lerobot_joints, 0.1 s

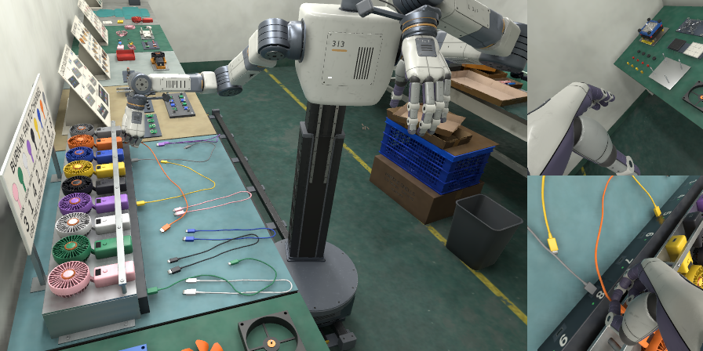R joints -47 22 79 92 62 -78 -93, -4 -712 95, -28 -46 -84, 87 26 -43, 0, tips 18 40 106, 20 51 108, 7 45 63, -10 43 56, -22 41 51. L joints 104 12 -74 81 66 -96 64, 606 -13 498, 0 0 -100, -100 0 0, 96, tips 15 12 123, 21 -106 124, 4 -106 125, -13 -107 122, -28 -104 102. Torso joints 793. Base. Camera 1285 -321 791, -84 6 -54, 4 100 5
{"right_j1.pos": -47.4, "right_j2.pos": 21.7, "right_j3.pos": 78.7, "right_j4.pos": 91.8, "right_j5.pos": 61.6, "right_j6.pos": -78.4, "right_j7.pos": -93.1, "right_grip.pos": 0, "right_thumb_x.pos": 17.8, "right_thumb_y.pos": 39.5, "right_thumb_z.pos": 106.3, "right_index_x.pos": 19.5, "right_index_y.pos": 50.7, "right_index_z.pos": 107.5, "right_middle_x.pos": 6.8, "right_middle_y.pos": 44.6, "right_middle_z.pos": 62.8, "right_ring_x.pos": -10.2, "right_ring_y.pos": 42.7, "right_ring_z.pos": 55.9, "right_little_x.pos": -22.0, "right_little_y.pos": 41.5, "right_little_z.pos": 50.6, "left_j1.pos": 103.5, "left_j2.pos": 12.3, "left_j3.pos": -73.9, "left_j4.pos": 81.3, "left_j5.pos": 65.6, "left_j6.pos": -96.5, "left_j7.pos": 64.3, "left_grip.pos": 100, "left_thumb_x.pos": 15.1, "left_thumb_y.pos": 12.0, "left_thumb_z.pos": 123.1, "left_index_x.pos": 21.1, "left_index_y.pos": -105.7, "left_index_z.pos": 124.2, "left_middle_x.pos": 4.0, "left_middle_y.pos": -106.2, "left_middle_z.pos": 125.3, "left_ring_x.pos": -12.5, "left_ring_y.pos": -106.9, "left_ring_z.pos": 121.6, "left_little_x.pos": -28.1, "left_little_y.pos": -104.4, "left_little_z.pos": 102.2, "t1.pos": 792.9, "forward.pos": 0.0, "left.pos": 0.0, "turn_left.pos": 0.0}

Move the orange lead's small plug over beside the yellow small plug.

{"right_j1.pos": -48.5, "right_j2.pos": 23.7, "right_j3.pos": 73.9, "right_j4.pos": 94.4, "right_j5.pos": 52.3, "right_j6.pos": -78.1, "right_j7.pos": -87.3, "right_grip.pos": 0, "right_thumb_x.pos": 18.6, "right_thumb_y.pos": 49.3, "right_thumb_z.pos": 101.4, "right_index_x.pos": 21.2, "right_index_y.pos": 41.7, "right_index_z.pos": 101.7, "right_middle_x.pos": 6.8, "right_middle_y.pos": 44.6, "right_middle_z.pos": 62.8, "right_ring_x.pos": -10.7, "right_ring_y.pos": 43.3, "right_ring_z.pos": 56.3, "right_little_x.pos": -21.7, "right_little_y.pos": 41.4, "right_little_z.pos": 50.5, "left_j1.pos": 103.6, "left_j2.pos": 11.9, "left_j3.pos": -74.0, "left_j4.pos": 80.8, "left_j5.pos": 65.5, "left_j6.pos": -96.5, "left_j7.pos": 64.3, "left_grip.pos": 100, "left_thumb_x.pos": 15.1, "left_thumb_y.pos": 12.0, "left_thumb_z.pos": 123.1, "left_index_x.pos": 21.1, "left_index_y.pos": -105.7, "left_index_z.pos": 124.2, "left_middle_x.pos": 4.0, "left_middle_y.pos": -106.2, "left_middle_z.pos": 125.3, "left_ring_x.pos": -12.5, "left_ring_y.pos": -106.9, "left_ring_z.pos": 121.6, "left_little_x.pos": -28.1, "left_little_y.pos": -104.4, "left_little_z.pos": 102.2, "t1.pos": 792.9, "forward.pos": 0.0, "left.pos": 0.0, "turn_left.pos": 0.0}
